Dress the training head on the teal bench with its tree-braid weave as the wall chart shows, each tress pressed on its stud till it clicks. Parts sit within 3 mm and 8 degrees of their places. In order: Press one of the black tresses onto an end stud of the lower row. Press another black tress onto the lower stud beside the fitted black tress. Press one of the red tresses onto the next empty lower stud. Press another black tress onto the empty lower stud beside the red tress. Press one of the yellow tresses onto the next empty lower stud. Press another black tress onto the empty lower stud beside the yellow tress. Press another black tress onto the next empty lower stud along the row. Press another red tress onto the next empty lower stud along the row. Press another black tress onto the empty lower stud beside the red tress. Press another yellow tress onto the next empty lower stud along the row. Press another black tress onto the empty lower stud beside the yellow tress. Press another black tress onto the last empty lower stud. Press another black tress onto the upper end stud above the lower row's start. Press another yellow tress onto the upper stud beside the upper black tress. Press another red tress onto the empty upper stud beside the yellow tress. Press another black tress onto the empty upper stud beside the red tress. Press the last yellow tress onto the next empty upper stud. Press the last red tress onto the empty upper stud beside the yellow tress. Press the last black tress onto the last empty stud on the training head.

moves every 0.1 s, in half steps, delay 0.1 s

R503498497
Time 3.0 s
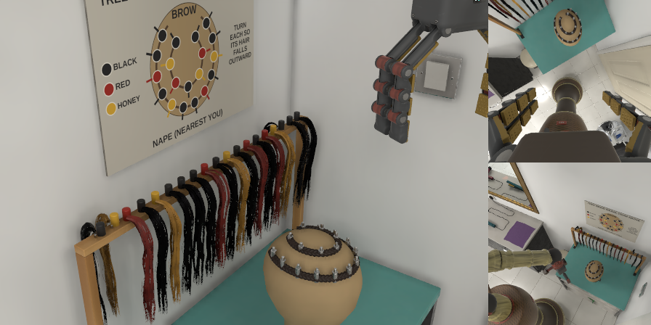C527 R559565400500600500590500544132e586432322

B501498501
R502496499 B505492504
B511483509
B517474514
B522467518
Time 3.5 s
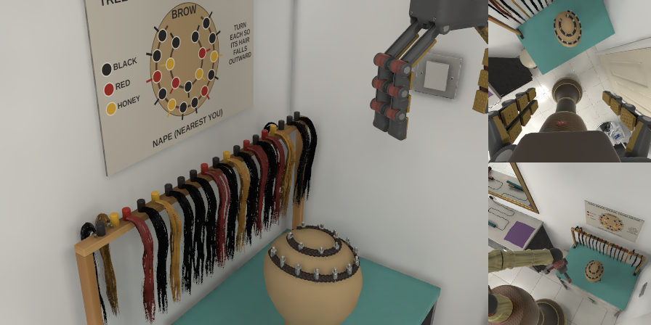C527 R559565403500600501589500545132e587432325

B527459522
B532453525
B536448528
B539444531
B541440533
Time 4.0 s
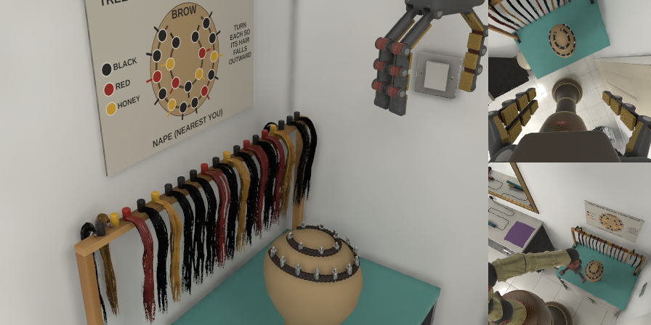C527 R563565424500600500585500553132e596432347

B542439533
B542439533
B541440532
B539442531
B536446529
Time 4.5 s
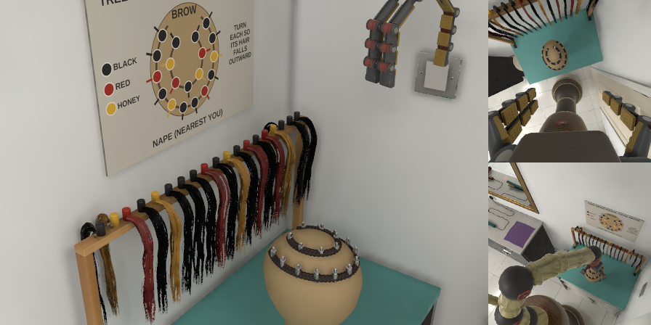C527 R564565452500600500578500562132e606432378

B533451527
B530456524
B525463520
B519471516
B513480511
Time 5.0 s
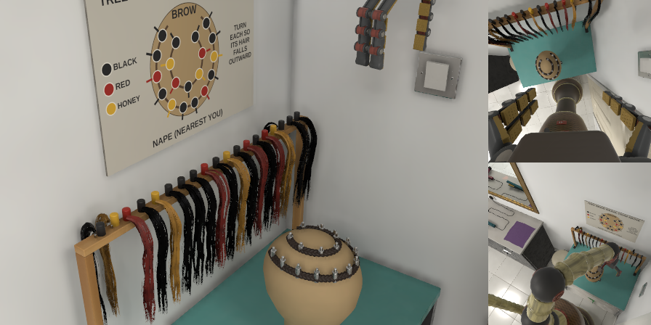C527 R563565472500600500573500569132e611432403

R501496492 B508488506
hold
hold
hold
hold
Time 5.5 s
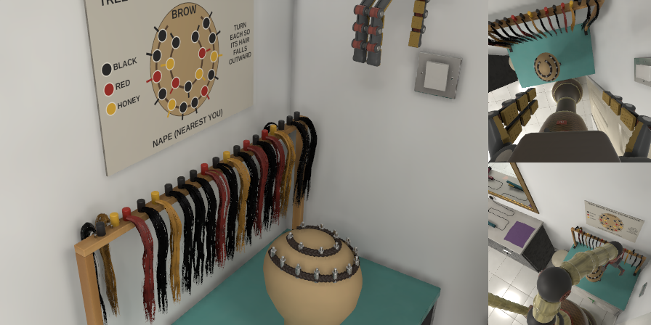C527 R562565475500600500572500570132e612432409

hold
hold
hold
hold
hold
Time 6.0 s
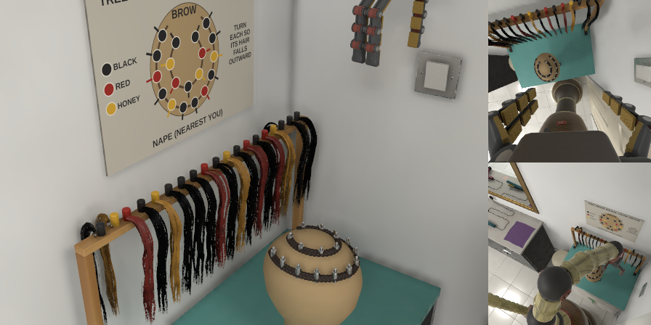C527 R562565476500600500572500570132e612432409

R500500503500500500460
R497506508500500500460
R487518522500500500460
R479528534
R470544550500500500460
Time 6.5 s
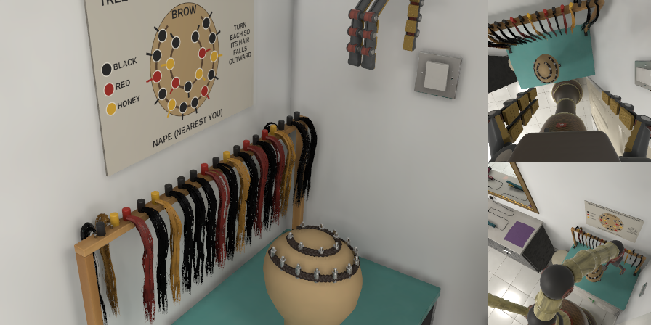C527 R560567478500600500572500570127e610433412

R462554566501500502460
R454566575501500502460
R449570582501502502460
R448574586501502502460
R446574587501500502460
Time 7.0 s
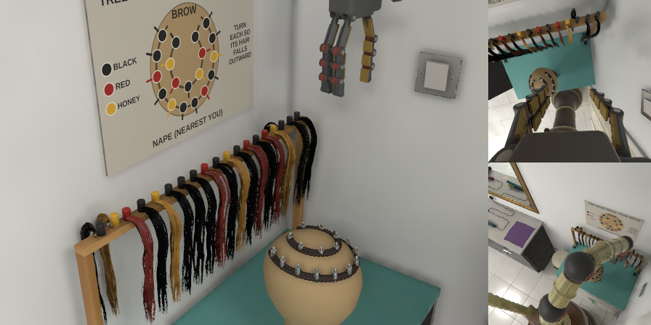C527 R548583496500600499572500569083e597445430

R446574587503500503460
R446574587504500502460
R448572583504500502460
R450568579503500503468
R454556575503502503500
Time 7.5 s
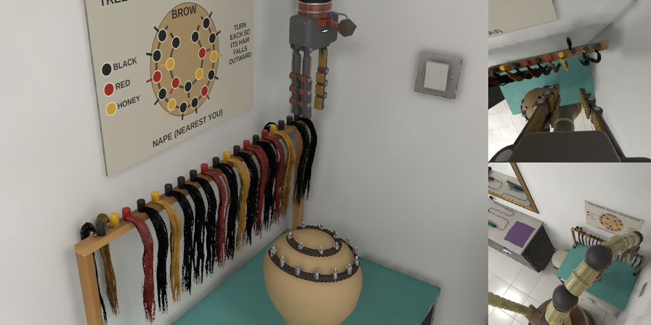C527 R534603518501600499572500569038e583466450

R459542568
R467526553
R476514537
R486502523
R494498511
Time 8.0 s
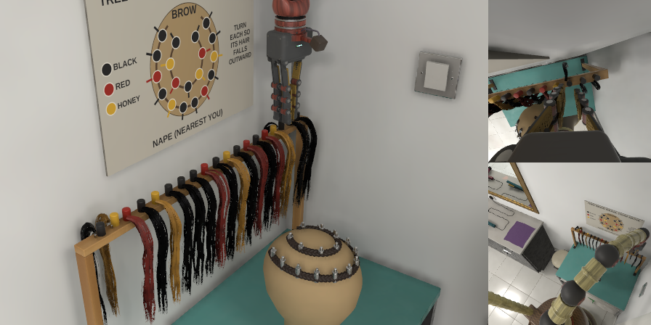C527 R524612533500600499573500569020e576484461

R498496504
hold
hold
hold
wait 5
R505494496
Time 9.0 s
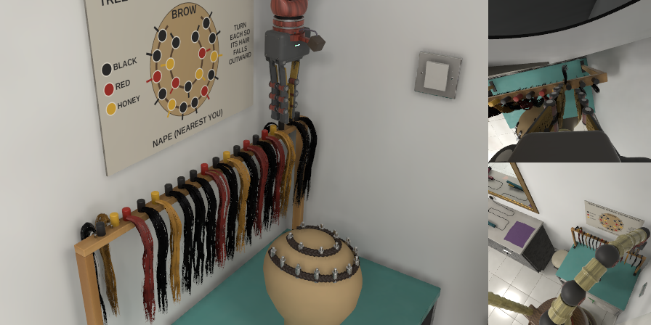C527 R523612534499600500573500569020e576485462

hold
R503494497
hold
hold
R499496498
R494496500
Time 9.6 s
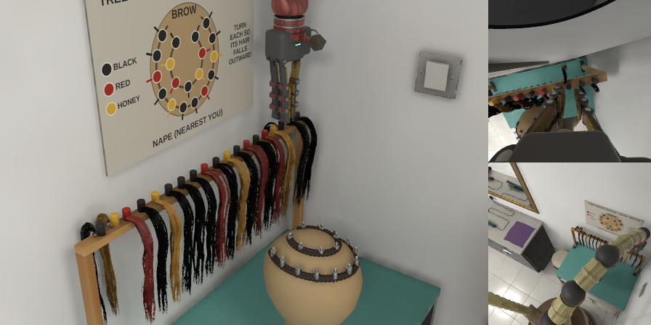C527 R524611534499600500573500569020e576485462

R496500498
R499504498
R502508499
R503508500
R503510497
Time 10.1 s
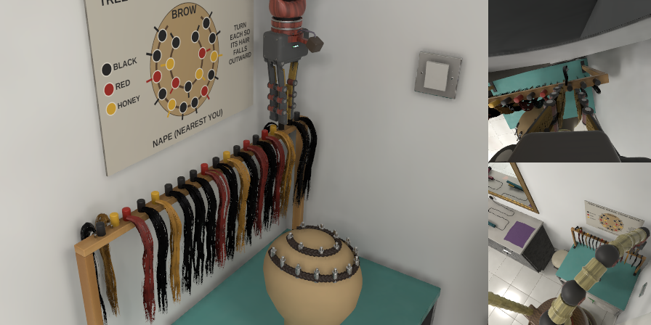C527 R523613534500600500573500569020e575486462

R503510497
hold
R502500499
R502496499
R503496497500500500480
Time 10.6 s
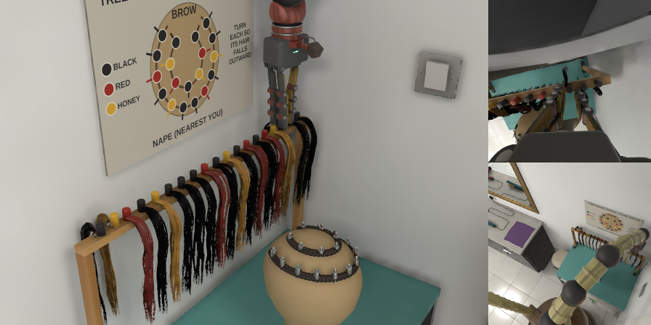C527 R523615534499600500573500569020e575487462

hold
hold
hold
hold
hold
hold
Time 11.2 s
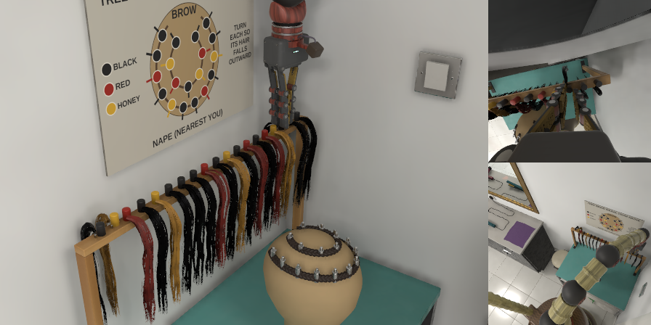C527 R523615534500600500573500569012e575487462

hold
hold
hold
R502490499
R502482499
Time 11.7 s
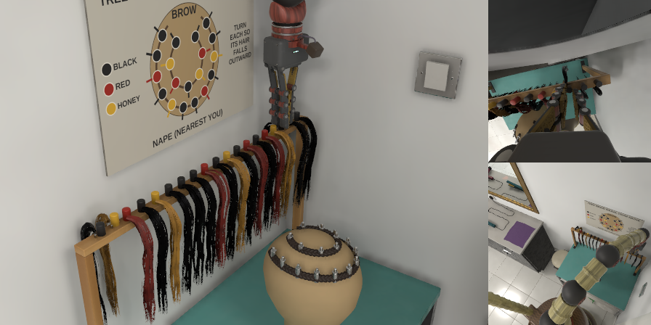C527 R523615534500600500573500569011e575487462

R502462499
R502442499
R502414499
R503396497
R503382497
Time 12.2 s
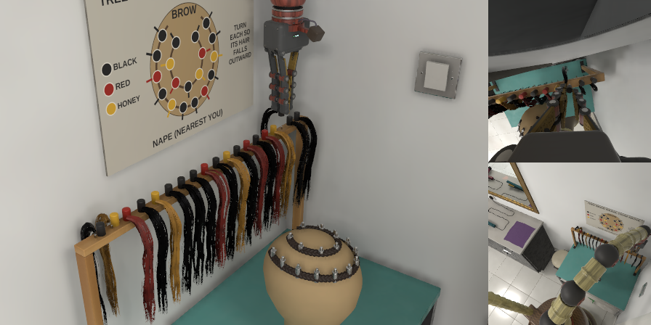C527 R523605534499600501573500569011e577481460

R506384495499498498500
R519400486499494498500
R539426471499488498500
R563458453499482498500
R576482438499478498500
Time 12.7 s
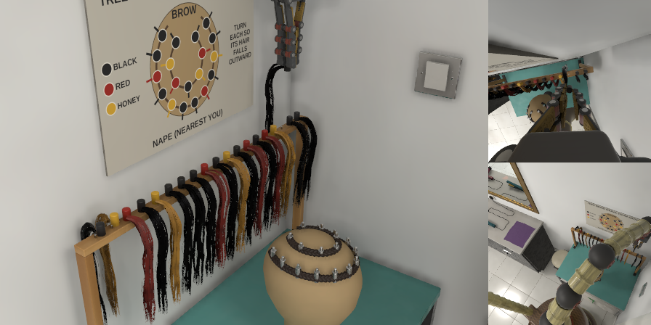C527 R526580531500600501570500572011e583466453

R569506426499476498500
R543522422499476498500
R503544415499480498500
R469560410499482498500
R451572402499482498500
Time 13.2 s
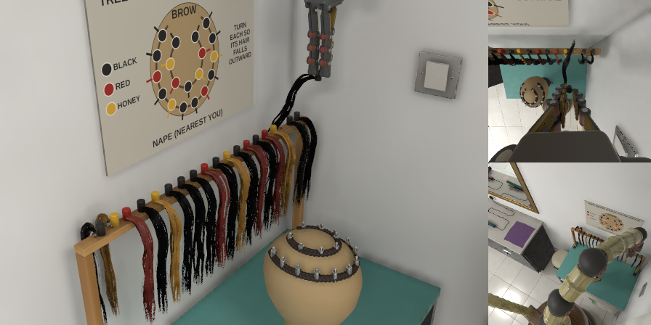C527 R539582514500600501555500584011e590455442

R448572399500480500500
R449572396501480502500
R451570396500482503500
R451572396498482501500
R450572400498482501500
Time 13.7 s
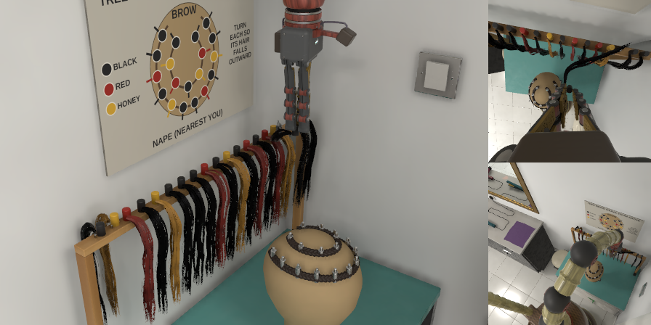C527 R526602489501600501540499592011e579459435

R453576401498482501500
R454572402500482503500
R462570403498482501500
R472564410498482501500
R493560432498486501500
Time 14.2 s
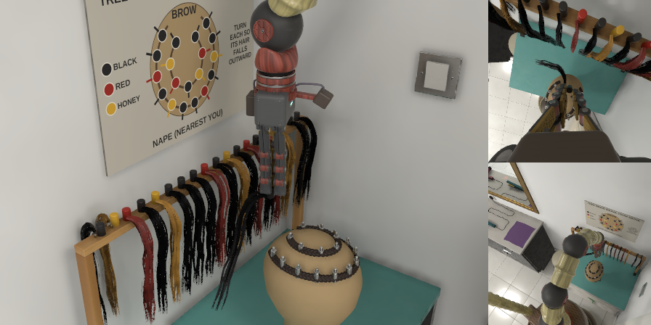C527 R514621464501600501525499597011e565467428

R510554457500490503500
R521546479
R522534494500496503500
R518522500498498501500
R511512501
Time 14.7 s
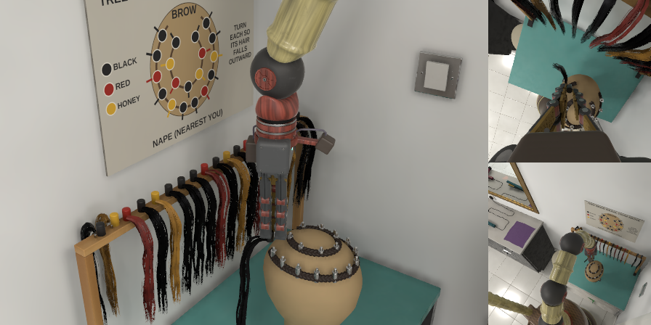C527 R514635453500600501517499599011e559474426

R506504500
hold
hold
hold
hold
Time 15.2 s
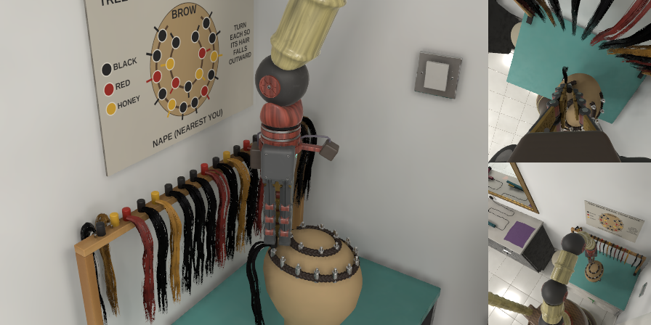C527 R516637453500600500517500599011e559476427

hold
hold
hold
hold
R503496500
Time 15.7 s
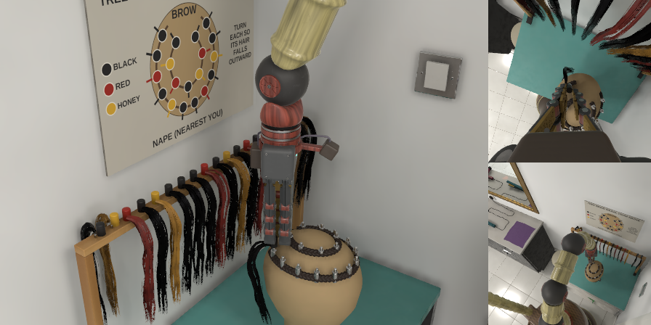C527 R516637453500600500517500599011e559476427

hold
hold
hold
hold
hold
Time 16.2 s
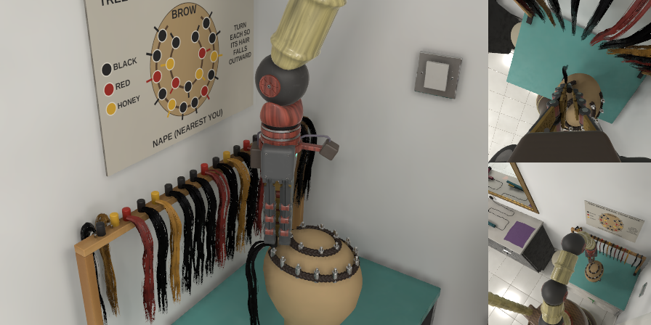C527 R516637454500600500517500599011e559476427

hold
hold
hold
hold
hold
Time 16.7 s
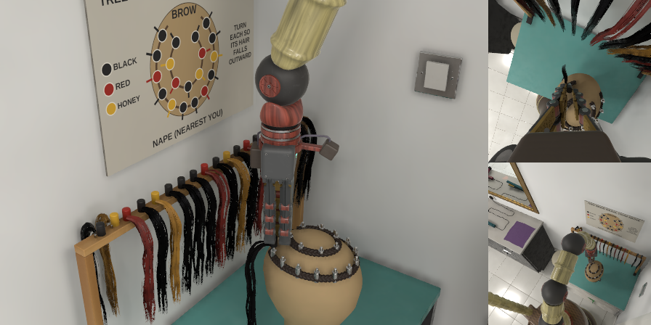C527 R516637454500600500517500599011e559476427

hold
hold
hold
hold
hold
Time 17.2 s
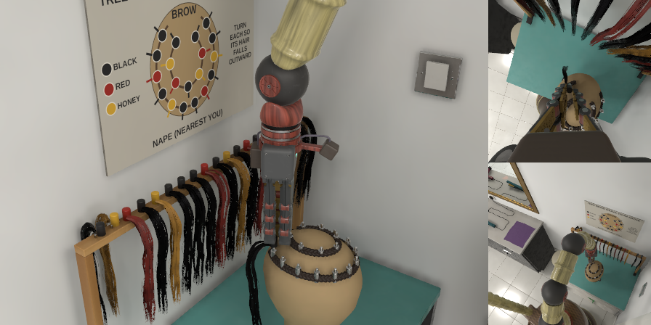C527 R516637454500600500517500599011e559476427

hold
hold
hold
hold
hold
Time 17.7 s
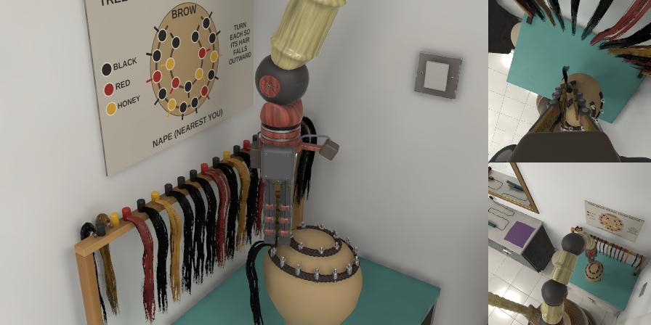C527 R516637454500600500517500599011e559476427

R503500500
R503502500
R503506500
R501506502
R503504500
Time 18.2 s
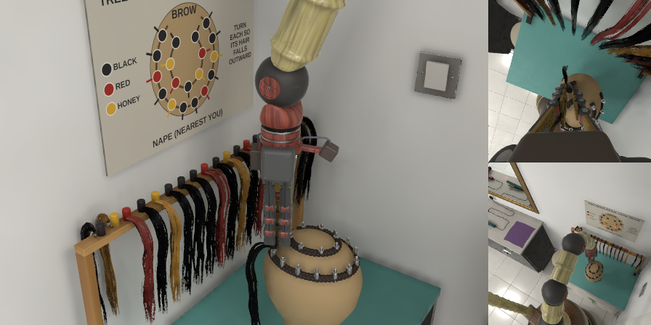C527 R516638454500600500517500599011e558477427

R503500500
hold
hold
hold
R503502500
R503508500
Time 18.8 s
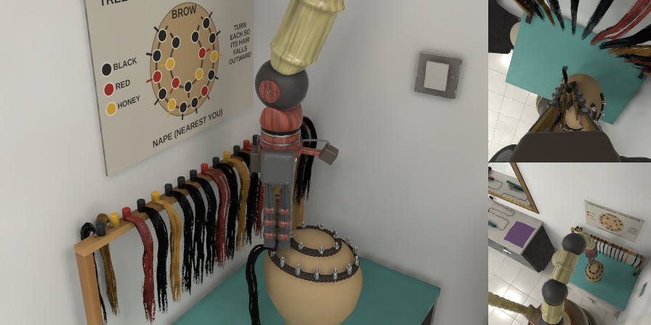C527 R516639454500600500517500599011e558477428

R503512500
R503516500
R503516500
hold
R503508500
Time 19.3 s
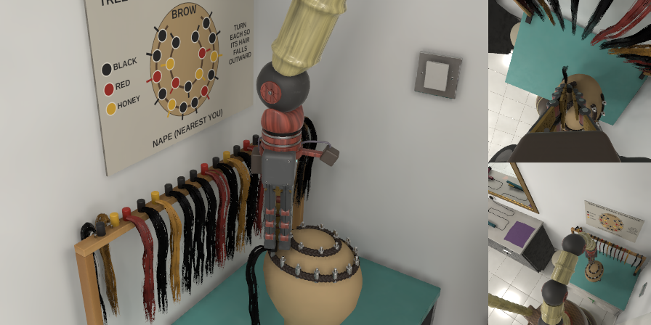C527 R516639454499600500517500599011e557478428

R503500500
R503496500
R503494500
hold
hold
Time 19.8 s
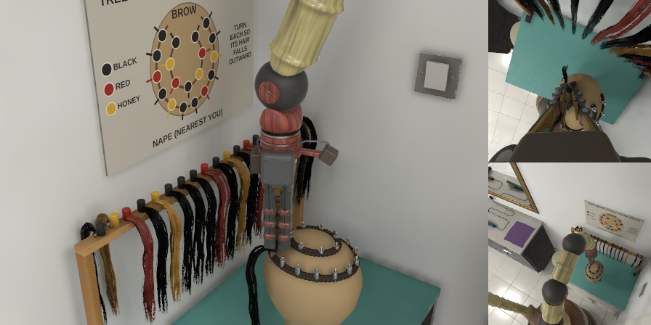C527 R516639454500600500517500599011e558478428

R503492500501500502510
R503492500501500502505e491502508
Re491504505
hold
hold
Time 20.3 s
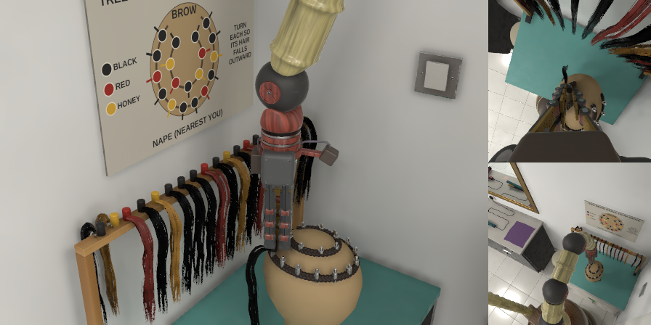C527 R516639454500600500517500599011e557477428

R504496499
R504496499
R503488500
R502474499
R502460499
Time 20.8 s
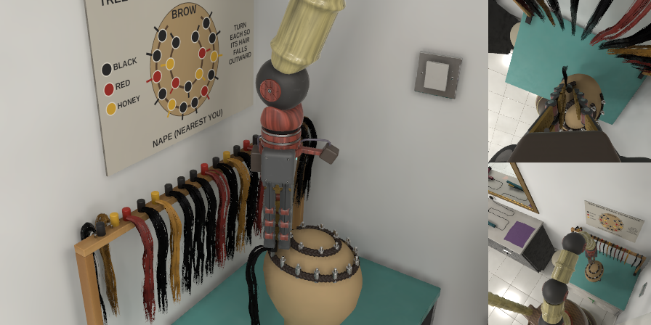C527 R516638454500600501517499599017e558476428

R488446495500504500503
R464436489500508500500
R433438482499514498500
R408452474499518498500
R387462469500522500500
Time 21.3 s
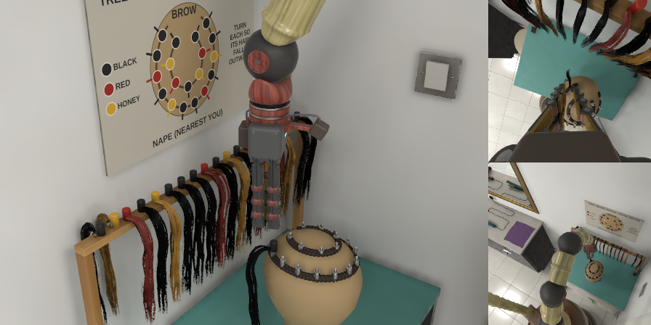C527 R509626452500600501522499598017e559469423

R379466465498524501500
R373460465498526501500
R375460464498528501500
R375460464500528503500
R380462464500526503500
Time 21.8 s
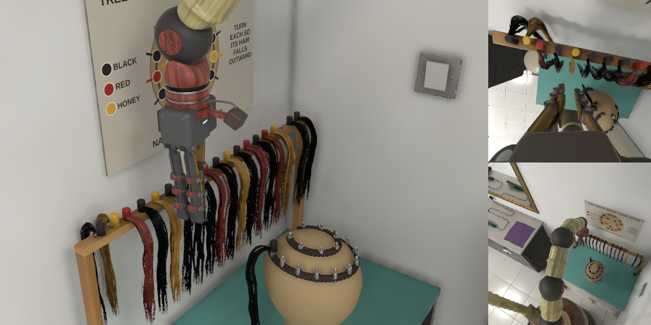C527 R477617443501600500542500591020e549475415

R387468466500522503500
R399478469500518503500
R417490475501512502500
R437498480500508503500
R461502489500504503500
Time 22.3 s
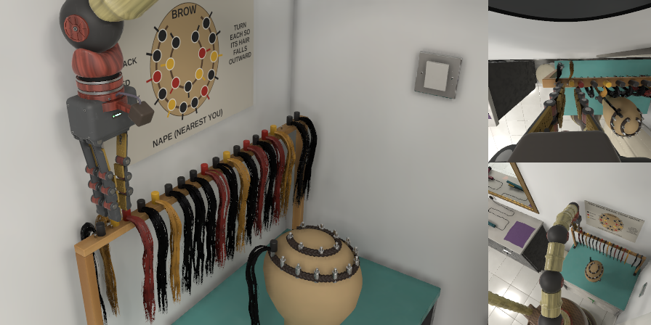C527 R449610434501600500558499582020e537487409

R481502493
R493498498
hold
R503496500
hold
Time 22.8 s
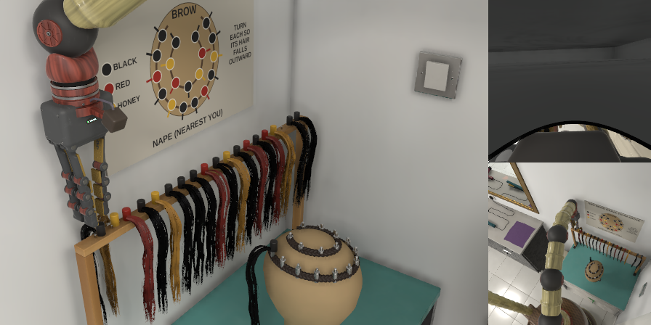C527 R443611432500600500559500581020e534492408

hold
hold
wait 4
R506494500
hold
hold
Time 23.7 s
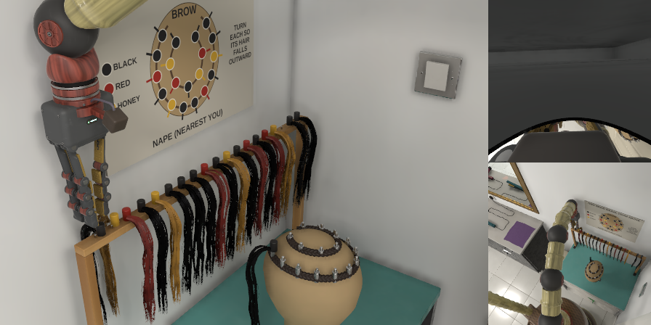C527 R443611432500600500559500581020e534492408

hold
R507496499
hold
R507500499
R504502499
R504506499
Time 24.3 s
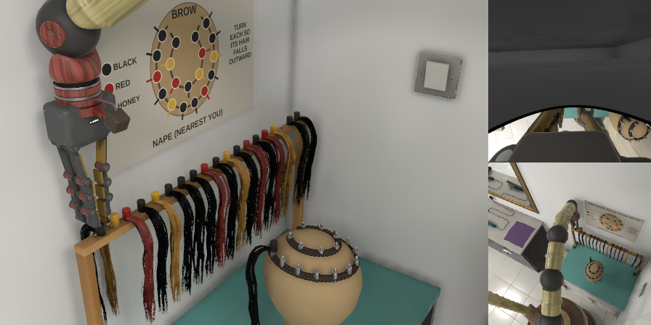C527 R444612432500600500559500581020e534492408

R503508500
R503510500
R506508500
R506504500
hold
